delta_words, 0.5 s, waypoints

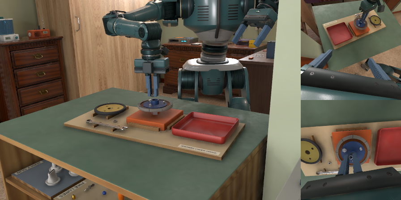R -2 283 998, 1 100 0, 93 -1 -36, 12. L 332 126 1067, -56 80 -22, -36 1 93, 110. Base. Camera 396, -1 30 96, 100 4 0

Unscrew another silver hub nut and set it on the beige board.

R left 98 down 15 away 17 tipaway 1 cw 47 close 5 L right 0 B500500500
